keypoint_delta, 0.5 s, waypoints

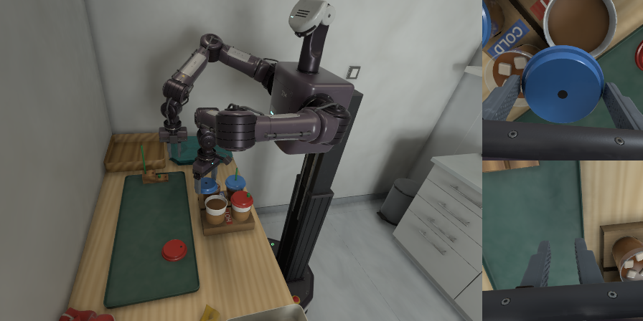R -233 613 944, 0 100 0, 97 0 22, 27. L -81 652 805, 0 100 0, -50 0 -86, 92. Base. Camera 838, 5 55 83, 100 -9 0

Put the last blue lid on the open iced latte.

R378487558499499503500499498 L515511566504501503499500496 B500500500
